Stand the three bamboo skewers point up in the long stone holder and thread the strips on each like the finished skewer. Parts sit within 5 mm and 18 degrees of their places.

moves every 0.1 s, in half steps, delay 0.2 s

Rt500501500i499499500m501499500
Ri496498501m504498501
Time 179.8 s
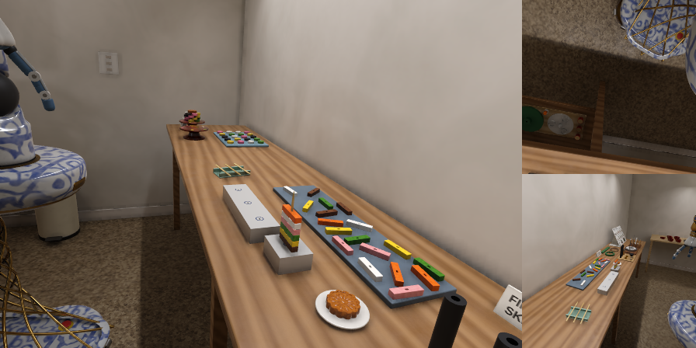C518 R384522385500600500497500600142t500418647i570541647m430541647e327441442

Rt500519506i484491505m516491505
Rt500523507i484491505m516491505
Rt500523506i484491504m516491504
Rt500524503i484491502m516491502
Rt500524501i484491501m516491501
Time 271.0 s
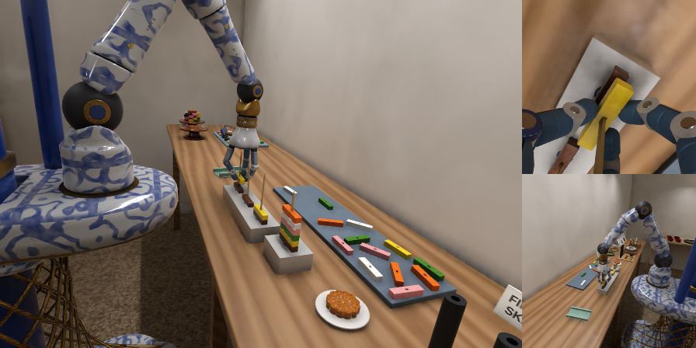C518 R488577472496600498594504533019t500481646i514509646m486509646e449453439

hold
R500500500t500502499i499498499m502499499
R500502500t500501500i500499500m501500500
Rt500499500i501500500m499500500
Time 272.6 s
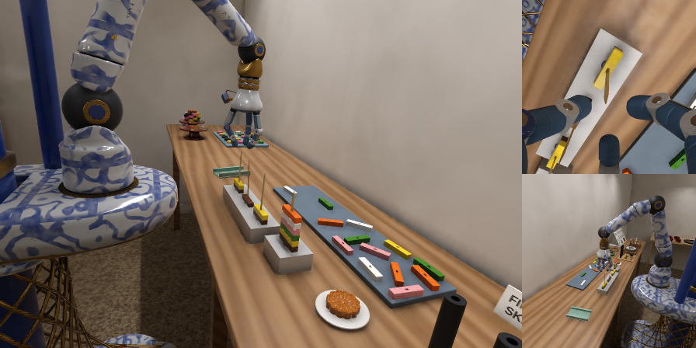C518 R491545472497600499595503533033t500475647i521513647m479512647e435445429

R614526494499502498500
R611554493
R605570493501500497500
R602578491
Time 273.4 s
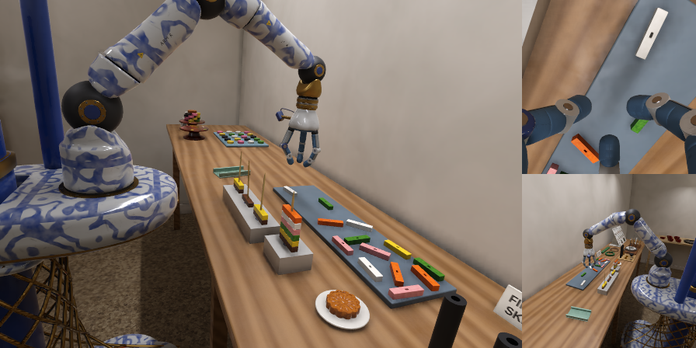C518 R535564469498600499595502531033t500475647i521513647m479513647e469468438

R584568493
R564552496
R541534497503500495500
R520518498
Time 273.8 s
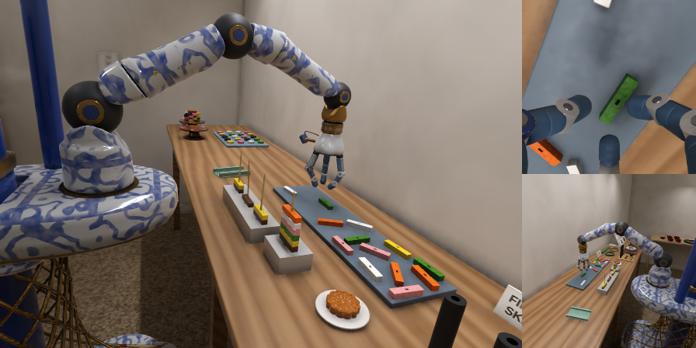C518 R553578468498600499595502531033t500475647i521513647m479513647e482486440

R506506500
R500502500500500500500
R500500500
hold
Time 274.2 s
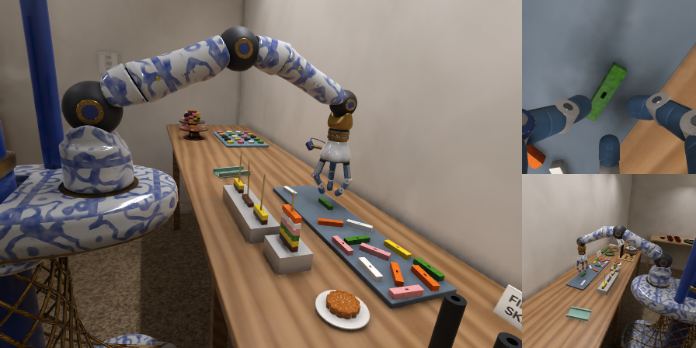C518 R555580468500600500595500531033t500475647i521513647m479513647e484489440

hold
R500512500
R500526500
R501534502
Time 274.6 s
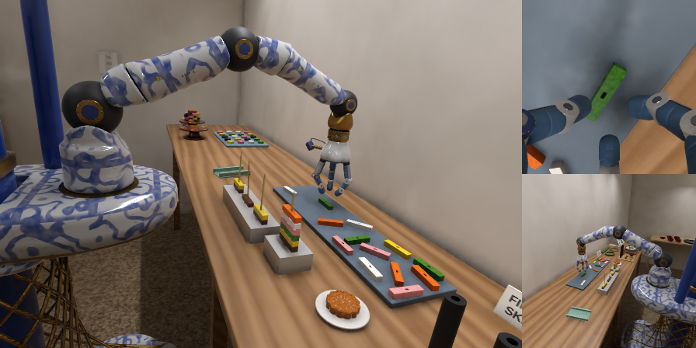C518 R555581468500600500595500531033t500475647i521513647m479513647e484490440

R501534502
R500530500
R500524500
hold
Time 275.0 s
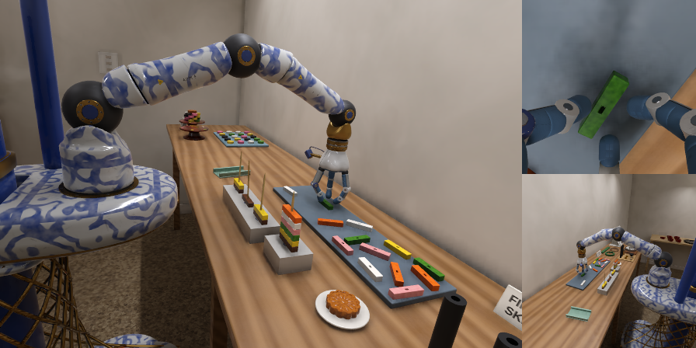C518 R555589468500600500595500531033t500475647i521513647m479513647e486493440

R498504501
hold
hold
Rt500503500i498498500m503498500
Rt500505500i496497500m505497500
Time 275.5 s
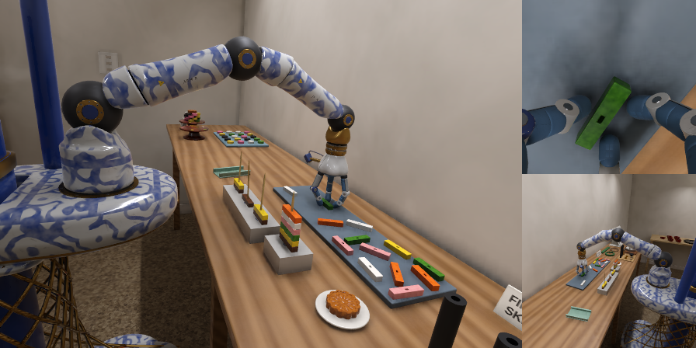C518 R555590468500600500595500531032t500476647i521512647m479512647e486494441

Rt500505500i496497500
Rt500505500i496497500m504497500
Rt500503499i497498499m503498499
Rt500504498i496498498m505497498
R500496500t500504498i495497498m505497498
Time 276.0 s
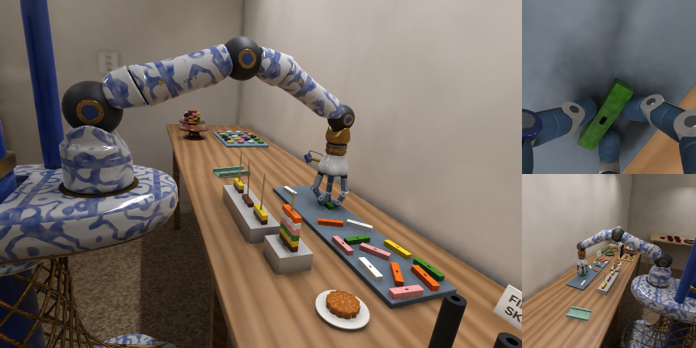C518 R555590468500600500595500531022t500481647i517510647m484510647e486494441

R499480498
R494462500t500504499i497497499
R471442501i498498499m502497499
R446428503
